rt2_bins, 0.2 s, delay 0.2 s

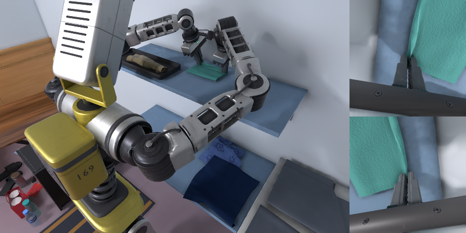R 596 -88 465, 36 12 -92, 93 1 37, 4. L 594 41 465, 37 -11 -92, -93 0 -37, 4. Base. Camera -159 -472 873, 58 52 -63, 65 -76 -3

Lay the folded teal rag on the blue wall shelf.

0 132 128 128 128 128 128 250 132 128 128 128 128 128 251 128 128 128
